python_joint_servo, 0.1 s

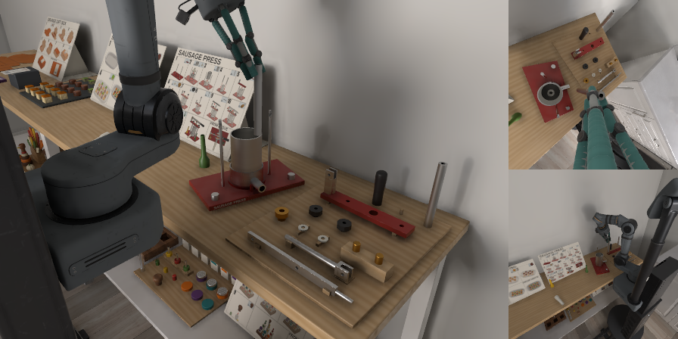R joints -14 -11 -9 104 -66 113 -24, 448 -9 334, 12 -49 -86, 19 -84 50, 20. Torso joints 765. Base. Camera -152 -612 546, 62 62 -47, 71 -71 0
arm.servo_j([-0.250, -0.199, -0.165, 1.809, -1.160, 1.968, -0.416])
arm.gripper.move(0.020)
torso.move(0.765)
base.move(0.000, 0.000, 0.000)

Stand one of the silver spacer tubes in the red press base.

arm.servo_j([-0.384, -0.198, -0.122, 1.690, -1.260, 2.173, -0.443])
arm.gripper.move(0.000)
